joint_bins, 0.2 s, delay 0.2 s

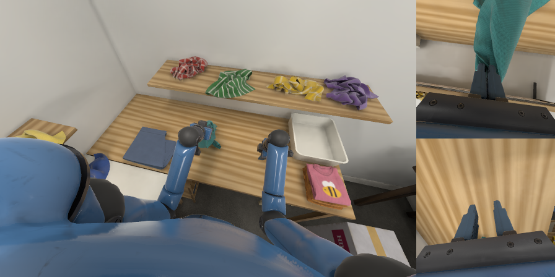R joints -5 12 109 -1 -110 -86, 526 -177 929, 20 1 -98, -98 -2 -20, 31. L joints -12 2 135 -3 -87 3, 534 131 1059, 75 -10 -65, 14 99 0, 7. Torso joints 696. Base. Camera 97 18 1611, 56 14 -82, 24 -97 0

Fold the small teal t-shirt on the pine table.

128 127 130 128 127 128 83 128 127 129 128 128 128 16 128 117 128 128
